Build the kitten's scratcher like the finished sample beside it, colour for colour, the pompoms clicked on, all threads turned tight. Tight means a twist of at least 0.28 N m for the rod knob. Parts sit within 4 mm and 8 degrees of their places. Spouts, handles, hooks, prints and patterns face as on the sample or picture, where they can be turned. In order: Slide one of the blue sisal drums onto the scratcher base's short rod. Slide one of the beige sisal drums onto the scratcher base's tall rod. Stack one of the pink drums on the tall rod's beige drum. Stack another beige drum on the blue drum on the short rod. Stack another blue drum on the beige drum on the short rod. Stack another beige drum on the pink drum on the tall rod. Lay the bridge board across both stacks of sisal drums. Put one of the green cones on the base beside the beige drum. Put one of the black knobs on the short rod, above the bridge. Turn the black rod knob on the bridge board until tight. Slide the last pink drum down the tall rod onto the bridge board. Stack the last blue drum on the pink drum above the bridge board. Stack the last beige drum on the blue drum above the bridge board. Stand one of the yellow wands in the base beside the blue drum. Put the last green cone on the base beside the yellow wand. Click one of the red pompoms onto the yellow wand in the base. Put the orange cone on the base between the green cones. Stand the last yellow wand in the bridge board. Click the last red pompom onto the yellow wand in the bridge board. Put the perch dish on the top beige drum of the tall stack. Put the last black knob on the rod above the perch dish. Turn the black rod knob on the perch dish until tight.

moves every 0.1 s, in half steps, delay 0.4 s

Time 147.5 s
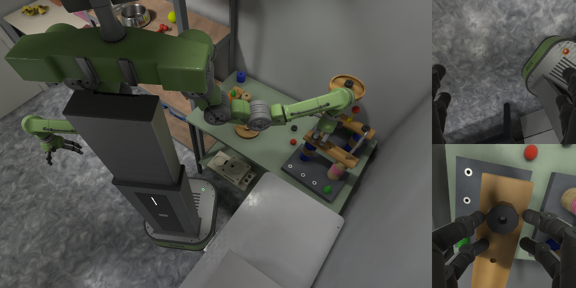C557 R606744419499600500541500591041t518472646i518529647m482527646r482473646e532701415 L299774415500600500591500541126t518574647i518426647m482426647r482574647e375722423

R487498515500382500500
R485498514500382500500
R484498510501382498500
R482498506501382498500
R480498502500382500500
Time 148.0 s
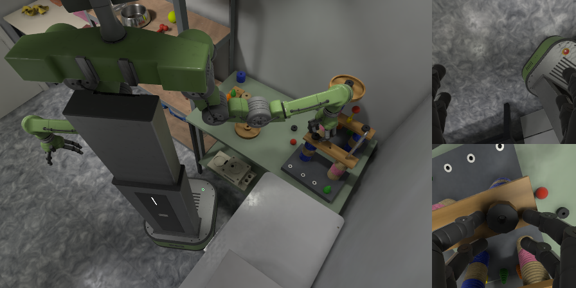C557 R606744423499600500441500581041t518472646i518529647m482528646r482472646e531697417 L299774415500600500591500541126t518574647i518426647m482426647r482574647e375722423

R480498499500380500500
R481498494500382500500
R482498490500382500500
R484498489500382500500
R486500485500382500500
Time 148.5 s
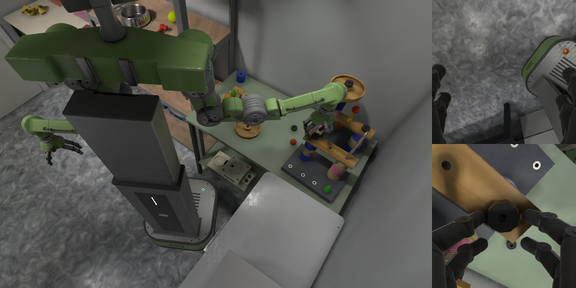C557 R601744425500600500401500490041t518472646i518529647m482528646r482472646e526695418 L299774415500600500591500541126t518574647i518426647m482426647r482574647e375722423

R490500484500382500500
R494498482500382500500
R497498482500390500500
R499498489500428500500
R498500496500470500500
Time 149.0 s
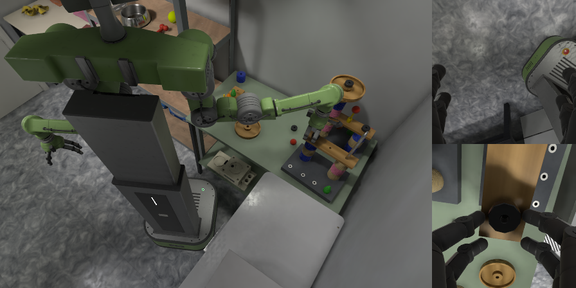C557 R598744422500600500459500409041t518472646i518529647m482528646r482472646e522692416 L299774415500600500591500541126t518574647i518426647m482426647r482574647e375722423

hold
hold
R500498500500504500500t500502500i500497500m500498500r500502500
R499498502500514500500t500508500i500492500m500493500r500508500
R499498507500550500500t500511500i500488500m500489500r500511500
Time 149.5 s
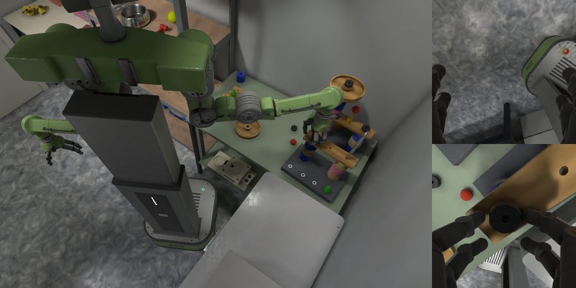C557 R597744420500600500522500402041t518472646i518529647m482528646r482472646e521688415 L299774415500600500591500541126t518574647i518426647m482426647r482574647e375722423

R500500513500590500500t500511500i500495500m500489500r500511500
R501500517500612500500t501506498i500489497m500493498r500507498
R504500517500616500500t501520490i500469485m500477488r500524488
R508502515500618500500t500532482i500453471m500463476r500537475
R512500513500618500500t500536479i500450467m500466475r500535475
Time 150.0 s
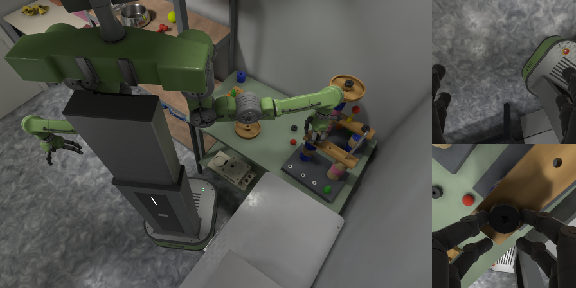C557 R597744420500600500498500400032t518477647i518525648m482520646r482480646e521689415 L299774415500600500591500541126t518574647i518426647m482426647r482574647e375722423

R513498509500618500500t500537479i500449466m500470479r500530479
R515498507500618500500i500449467
R516498503500618500500m500471481
R514498499500616500500m500471480
R514498496500616500500
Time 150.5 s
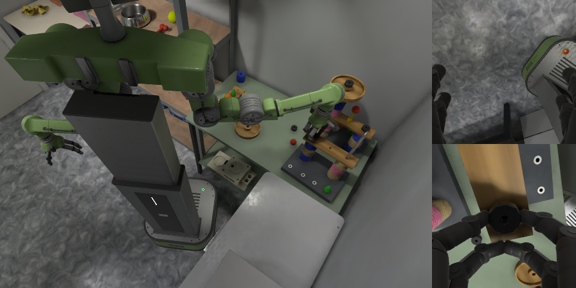C557 R599744424500600500419500441028t518479646i518523646m482505639r482495639e524694417 L299774415500600500591500541126t518574647i518426647m482426647r482574647e375722423

R514498493498618499500
R511498491498618499500
R508498488501618498500
R505498485501618498500
R502498486500618500500
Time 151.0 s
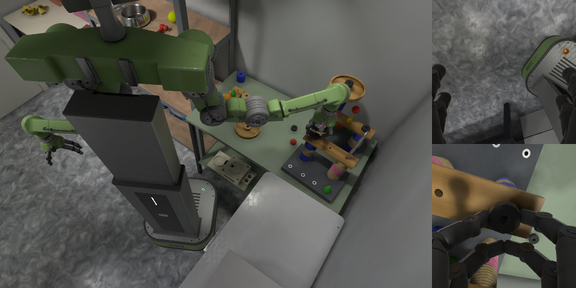C557 R604744424499600500413500549028t519479646i518523646m482505640r482495640e529697418 L300774415500600500591500541126t518574647i518426647m482426647r482574647e375722423

R499498486500618500500
R495498485500618500500
R490498487500618500500
R489498488500616500500
R487498491500616500500
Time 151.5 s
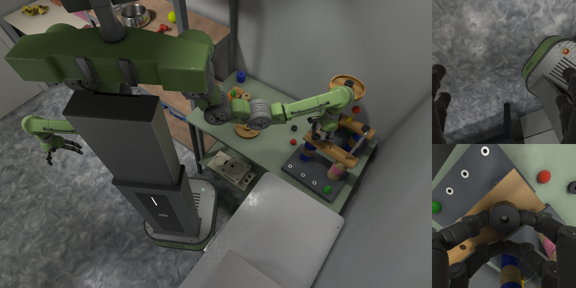C557 R607744420500600500498500600028t519479646i518523646m482505640r482495640e532700416 L299774415500600500591500541126t518574647i518426647m482426647r482574647e375722423

R484498494500618500500
R483498496500618500500
R482498500500618500500
R482498503500618500500i501449467
R484498507500610500500i501449467
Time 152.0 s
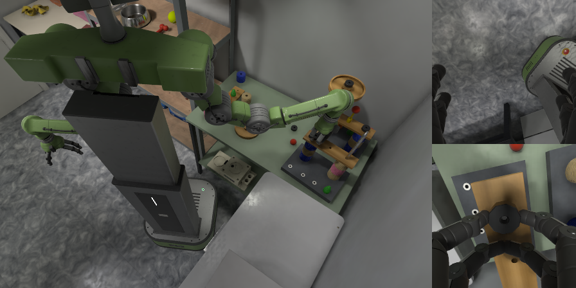C557 R604744416500600500584500554028t519479646i518523646m482505640r482495640e531704414 L299774415500600500591500541126t518574647i518426647m482426647r482574647e375722423

R490498505500572500500i501449467
R496498505500530500500i502449467
Ri502449467
Ri502449467
R500500500500500500500i502449467
